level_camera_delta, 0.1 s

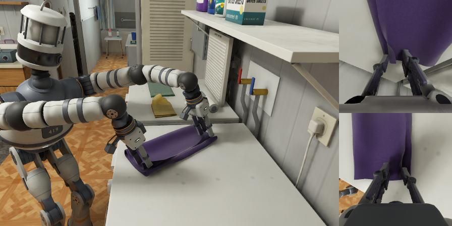R -69 489 642, 32 92 21, 63 -4 -77, 31. L 161 486 837, 38 92 10, -61 17 78, 34. Camera 1375, 1 44 90, 100 -3 0

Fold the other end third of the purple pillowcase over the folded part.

R505498495494501498503 L505498493494502498501
